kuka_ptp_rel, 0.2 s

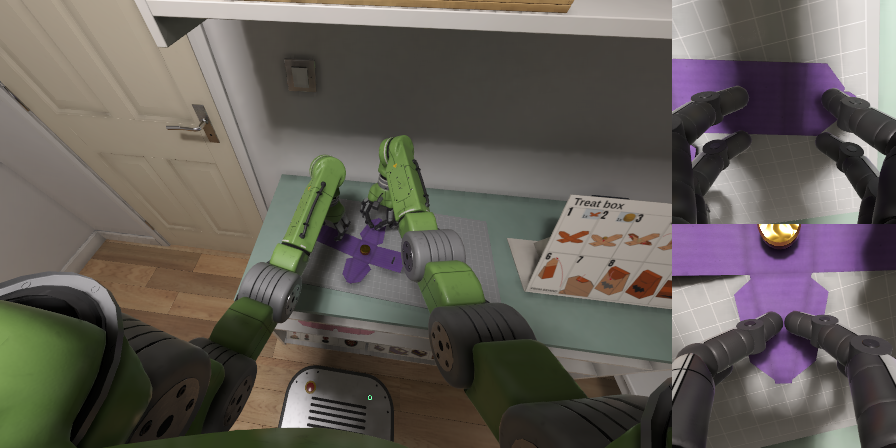R joints -12 46 15 36 134 139 69, 607 -52 853, -22 7 -97, 32 95 0, 0, tips 18 -8 147, 18 9 147, -18 49 147, -18 -49 146. L joints -12 6 56 44 50 -134 -46, 561 99 846, 0 0 -100, 31 95 0, 50, tips 18 33 147, 18 -33 147, -18 -33 147, -18 33 147. Torso joints 677. Base. Camera 107 11 1515, 58 9 -81, 15 -99 0

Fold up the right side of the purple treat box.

R: PTP_REL {A1 -0.23, A2 -0.66, A3 -1.44, A4 1.02, A5 1.49, A6 -2.07, A7 1.59}
R: GRIP(0.0)
L: PTP_REL {A1 0.11, A2 0.31, A3 -3.30, A4 0.86, A5 -2.48, A6 3.71, A7 -2.59}
